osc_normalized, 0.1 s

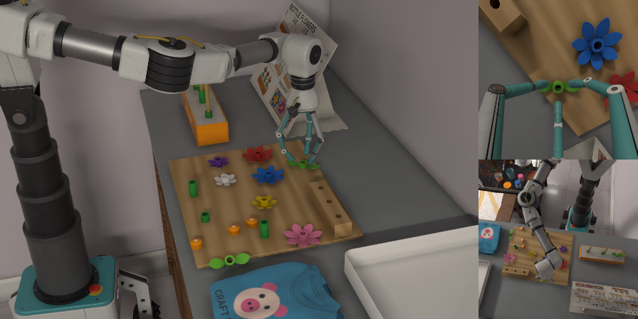R 708 -135 840, 0 0 -100, -51 86 0, 41, tips 0 -27 199, 24 14 199, -23 14 199. Base. Camera 401 -1555 1709, 8 85 -52, 99 -13 -5

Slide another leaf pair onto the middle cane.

[0.000, 0.000, -0.037, 0.000, 0.000, 0.000, 0.72, 0.000, 0.031, 0.000, -0.031, -0.012, 0.000, 0.031, -0.019, 0.000, 0.000, 0.000, 0.000]
